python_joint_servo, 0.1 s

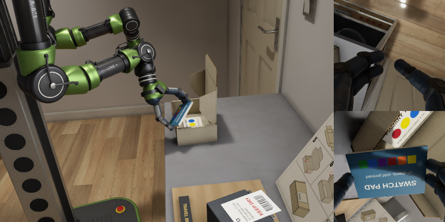R joints -31 -13 104 -27 -104 3, 422 -141 897, 62 -14 -77, 68 60 43, 100, tips 0 -59 145, 12 57 147, -12 58 146. L joints 0 -19 119 -30 -93 -91, 371 252 932, 13 -17 -98, 2 99 -17, 14, tips 0 16 146, 12 -15 147, -12 -16 147. Torso joints 763. Base. Camera 193 -1073 1423, 18 86 -47, 97 -25 -9
right.servo_j([-0.546, -0.231, 1.821, -0.468, -1.810, 0.060])
right.gripper.move(0.100)
right.move_thumb(0.000, -0.059, 0.145)
right.move_index(0.012, 0.057, 0.147)
right.move_middle(-0.012, 0.058, 0.146)
left.servo_j([0.000, -0.323, 2.075, -0.526, -1.617, -1.594])
left.gripper.move(0.014)
left.move_thumb(0.000, 0.016, 0.146)
left.move_index(0.012, -0.015, 0.147)
left.move_middle(-0.012, -0.016, 0.147)
torso.move(0.763)
base.move(0.000, 0.000, 0.000)

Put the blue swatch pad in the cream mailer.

right.servo_j([-0.555, -0.158, 1.774, -0.507, -1.872, -0.169])
right.gripper.move(0.085)
right.move_thumb(0.000, -0.045, 0.146)
right.move_index(0.012, 0.045, 0.148)
right.move_middle(-0.012, 0.046, 0.147)
left.move_thumb(0.000, 0.015, 0.145)
left.move_index(0.012, -0.015, 0.146)
left.move_middle(-0.012, -0.015, 0.147)
